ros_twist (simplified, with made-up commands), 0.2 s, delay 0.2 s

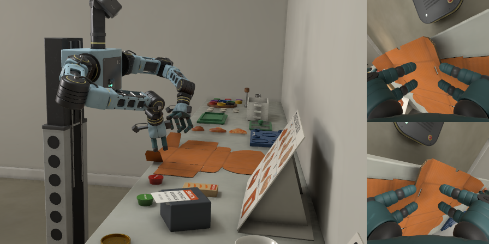R 371 -145 66, -1 48 -88, -38 81 45, 36, tips 19 -26 110, 19 27 111, -19 27 111, -19 -27 111. L 371 138 66, -2 -49 -87, 38 81 -45, 36, tips 19 26 110, 19 -26 111, -19 -26 111, -19 26 111. Base. Camera 856 -1765 502, -23 95 -19, 97 24 2

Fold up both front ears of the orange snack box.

right_twist: {linear: {x: -0.002, y: 0.118, z: -0.063}, angular: {x: 0.31, y: 0.12, z: 0.09}}
right_gripper: {position: 0.036}
right_thumb: {thumb_x: 0.000, thumb_y: 0.000, thumb_z: 0.000}
right_index: {index_x: 0.000, index_y: 0.000, index_z: 0.000}
right_middle: {middle_x: 0.000, middle_y: 0.000, middle_z: 0.000}
right_ring: {ring_x: 0.000, ring_y: 0.000, ring_z: 0.000}
left_twist: {linear: {x: -0.005, y: -0.121, z: -0.064}, angular: {x: -0.31, y: 0.13, z: -0.06}}
left_gripper: {position: 0.036}
left_thumb: {thumb_x: 0.000, thumb_y: 0.000, thumb_z: 0.000}
left_index: {index_x: 0.000, index_y: 0.000, index_z: 0.000}
left_middle: {middle_x: 0.000, middle_y: 0.000, middle_z: 0.000}
left_ring: {ring_x: 0.000, ring_y: 0.000, ring_z: 0.000}
cmd_vel: {linear: {x: 0.000, y: 0.000}, angular: {z: 0.00}}
